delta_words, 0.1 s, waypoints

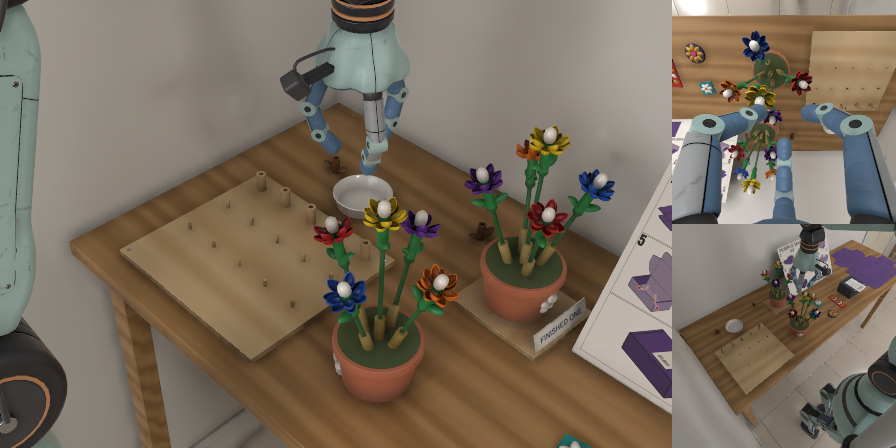R 35 532 769, 2 100 3, -25 -2 97, 42, tips 0 -29 147, 25 15 147, -25 15 147. Base. Camera 1658, 1 64 77, 100 -2 0

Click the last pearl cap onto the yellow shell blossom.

R left 38 up 13 away 31 tipaway 0 open 2t500499500i501501500m499501500 B500500500
